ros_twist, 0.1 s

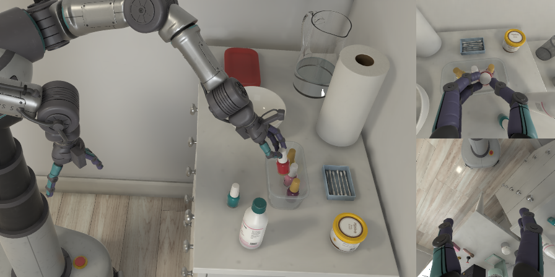R 325 25 193, 0 0 -100, 0 100 0, 83, tips 0 -50 96, 8 49 97, -8 49 97. L 504 392 137, 57 41 -72, 56 -83 -2, 8, tips 0 10 95, 8 -11 96, -8 -9 96. Camera 833 -211 899, -44 50 -74, 70 71 7

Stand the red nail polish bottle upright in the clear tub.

right_twist: {linear: {x: 0.000, y: 0.000, z: 0.000}, angular: {x: 0.00, y: 0.00, z: 0.00}}
right_gripper: {position: 0.083}
right_thumb: {thumb_x: 0.000, thumb_y: 0.000, thumb_z: 0.000}
right_index: {index_x: 0.000, index_y: 0.000, index_z: 0.000}
right_middle: {middle_x: 0.000, middle_y: 0.000, middle_z: 0.000}
left_twist: {linear: {x: 0.036, y: 0.022, z: -0.037}, angular: {x: -0.38, y: 0.48, z: -0.09}}
left_gripper: {position: 0.000}
left_thumb: {thumb_x: 0.000, thumb_y: 0.000, thumb_z: 0.000}
left_index: {index_x: 0.000, index_y: 0.000, index_z: 0.000}
left_middle: {middle_x: 0.000, middle_y: 0.000, middle_z: 0.000}
